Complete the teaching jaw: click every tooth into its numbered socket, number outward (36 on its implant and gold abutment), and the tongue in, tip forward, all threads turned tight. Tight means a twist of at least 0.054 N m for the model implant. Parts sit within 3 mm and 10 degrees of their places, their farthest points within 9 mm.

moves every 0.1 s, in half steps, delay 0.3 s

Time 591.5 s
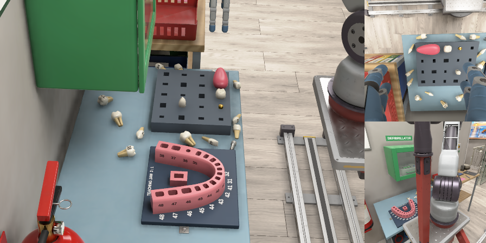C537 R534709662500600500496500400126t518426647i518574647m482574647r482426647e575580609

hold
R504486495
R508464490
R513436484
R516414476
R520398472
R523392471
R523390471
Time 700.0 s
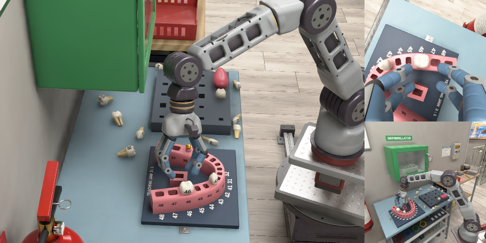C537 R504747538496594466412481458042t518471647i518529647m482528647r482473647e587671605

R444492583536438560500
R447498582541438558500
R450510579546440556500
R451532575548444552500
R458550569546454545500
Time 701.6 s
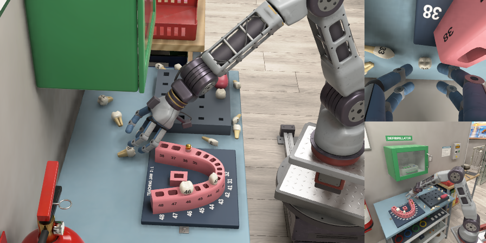C537 R476760577435575489517500401042t518471646i518529647m482528647r482471646e593666616

R484520498
R482520497t500503500i500496500m500497500r500503500
R482518497t500506500i500493500m500493500r500506500
R487514499t500509500i500490500m500490500r500509500
R494508500t500505500i500495500m500495500r500505500
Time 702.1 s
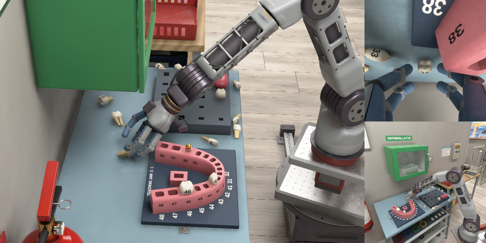C537 R472765577435575489517500401040t518472646i518528647m482528647r482472646e588668614

Rt500505500i500495500m500495500r500505500
Rt500501499i500497499m500498499r500501499
Rt500503499i500495498m500496499r500503499
Rt500503499i500494498m500496499r500504499
Rt500504499
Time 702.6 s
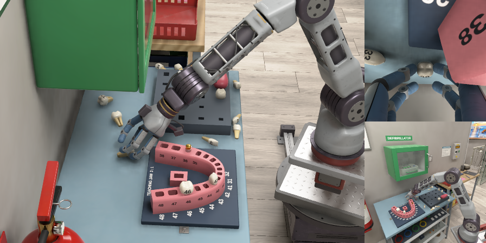C537 R471766576435575489516500401025t518479647i518521647m482519646r482480646e586670613

R502490501r500502500
R504468500
R510440496
R520418493498502499500
R528410494487510495500
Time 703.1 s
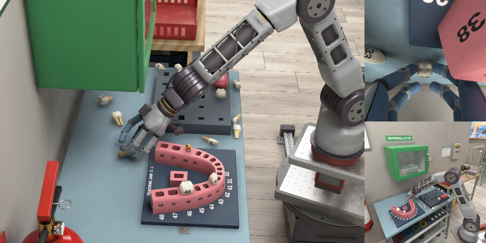C537 R471763576434575489517500401024t518479646i518520646m482515645r482483645e588669614

R534420497466528482500
R532442500451542473500
R529468503443548465500
R524488504443552461500
R522500505445554460500
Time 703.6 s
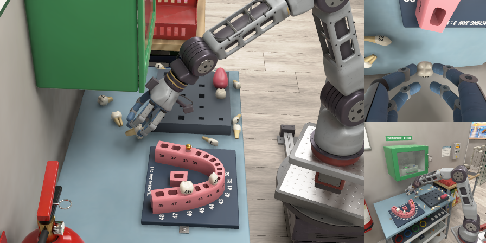C537 R479743575441579484497477403024t518479646i518520646m482515645r482483646e599663619

R523506503449556457500
R524510504452556454500
R525510502455558453500
R526508500457558452500
R526510500461558449500
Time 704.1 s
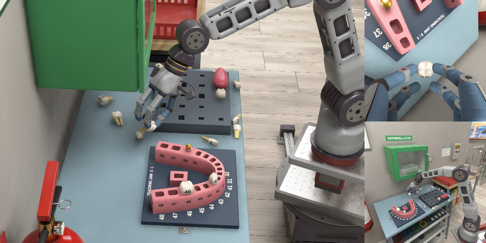C537 R486743576461586468439449439024t518479646i518520646m482515645r482483646e598663622

R527510498464558446500
R525506497468554446500
R523504497471550449500
R517510496478540458500
R512518498488524476500
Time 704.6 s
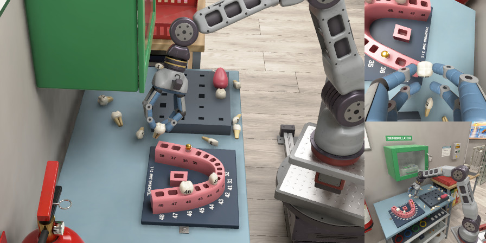C537 R494745575481586453402478498024t518479646i518520646m482515645r482483646e594664624

R505520498496510490500
R503512499
hold
hold
hold
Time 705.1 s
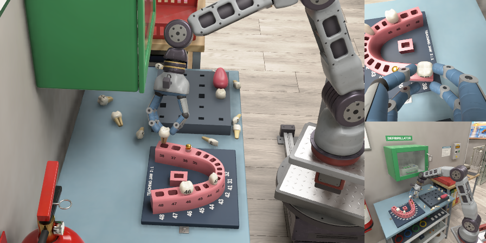C537 R497749574489584447402500520024t518479646i518520646m482515645r482483646e591665624

R498500499496500494500
R498500499491502490500
R499512502493502491500
R499520502497500497500
R500528500
R500526500
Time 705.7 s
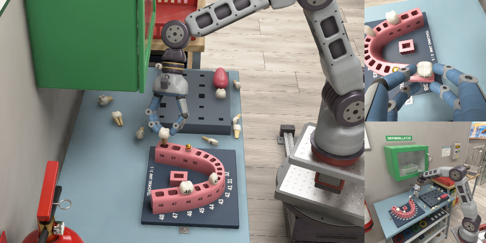C537 R496749574492583444402505521024t518479646i518520646m482515645r482483646e589667624

R500516500
hold
hold
R500504500t500507498i500491498m500496499r500504499
R500510500t500518493i500476490m500481491r500519491
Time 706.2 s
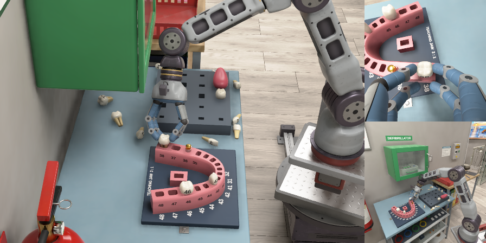C537 R496754574493582444402506520024t518479646i518520646m482515645r482483646e587667624

R500514500t500529486i500461478m500466480r500534480
R500512500t500534480i500454469m500464474r500536474
R500514500m500470479r500530480
R500516500t500534481i500453469m500470479r500531479
R500518500
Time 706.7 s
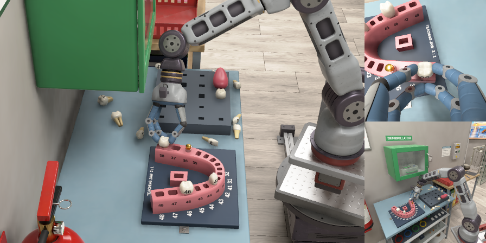C537 R496757574493582444402506520020t518482646i518518646m482504641r482494641e586668624

R500524500m500470478
R500526500
R500528500
hold
hold
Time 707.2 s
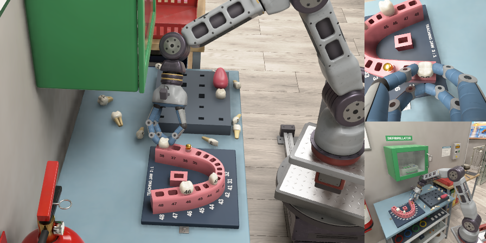C537 R497758574493582443402505520020t519483645i518519646m482504641r482495641e586668624

R500514500t500518493i500473488m500483491r500517491
R500504500t499500500i500499500m500499500r500501500
R500498500t500499500i500500501m500501500r500499500
R500496500i500501500
Rt500500499m500500499r500500499
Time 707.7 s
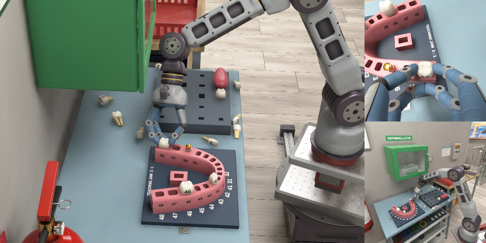C537 R496758574493582443402506520022t519481646i518519646m482505642r482494642e586668624

Ri500500499
Rt500496499i500504499m500504500r500496500
Rt500492501i500506500m500514503r500487503
Rm500516504r500485504
Rt500497501i500503500m500514504r500487504
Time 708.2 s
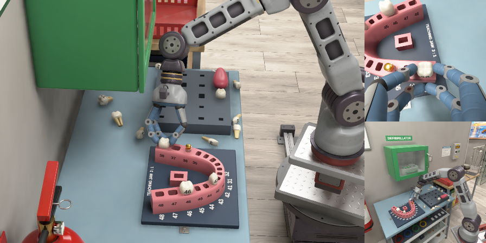C537 R497757574493582444402506520027t519479645i518521646m482507642r482492642e586668624

R500488500i500501500m500508502r500492502
R500466500t500501500m500505501
R501460518502504501500t500499501i500502501m500505501r500495501
R501478555504512500500t500498500i500502500
R502498590508520497500
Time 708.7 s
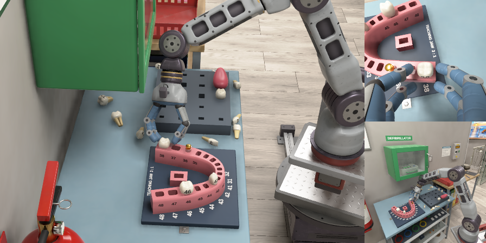C537 R497754574493582444402506520037t519473646i518526646m482524646r482476646e587667624

R502508609508524497500
R502508620510524498500m500501500
R501506622510522496500
R499504621509520493500
R495500621510516491500
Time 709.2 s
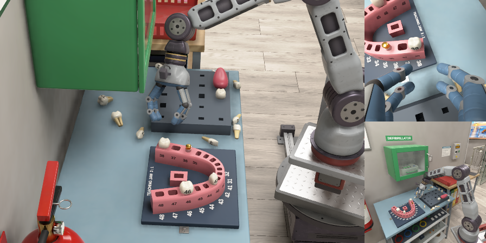C537 R497752598485586451407505537041t519471646i518528646m482528647r482472647e594664631

R486498622514514488500
R479498619514514486500
R468500614517514485500
R456502612523516486500
R451506607527520483500
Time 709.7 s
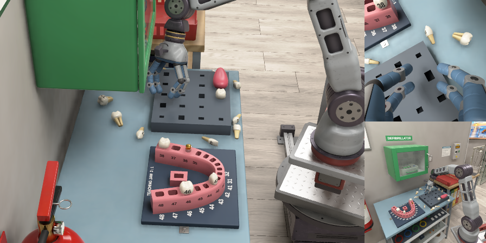C537 R494752631486591462415509552041t519471646i518528646m482529647r482472647e591666640

R451502607529524482500
R449504607527524481500
R445510605526518485500
R443516600524514488500
R445518590524510490500
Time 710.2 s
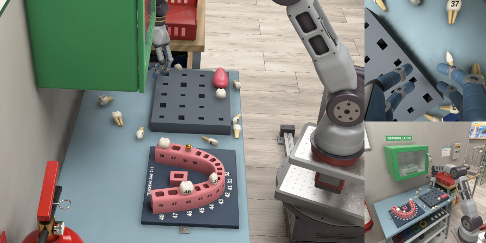C537 R482753661497599485428508569041t519471646i518528646m482529647r482472647e574676647

R453522571518508492500
R470528542
R486524518504502500500
R496512505
R499504502502500501500
